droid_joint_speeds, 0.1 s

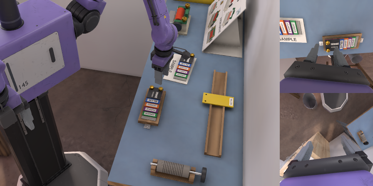R joints 151 59 65 119 -6 -127 102, 362 -222 392, 0 0 -100, 0 100 0, 94. L joints 170 29 -33 135 -36 -30 -157, 306 419 111, 0 0 -100, 24 -97 0, 50. Torso joints 778. Base. Camera 905 -367 1018, -47 52 -71, 74 67 0

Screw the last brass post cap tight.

[-0.02, -0.02, 0.01, 0.00, -0.02, 0.03, 0.00, 0.00, -0.10, -0.35, -0.01, -0.17, 0.94, -0.13, -0.33, 0.47, 0.005, 0.000, 0.000, 0.00]
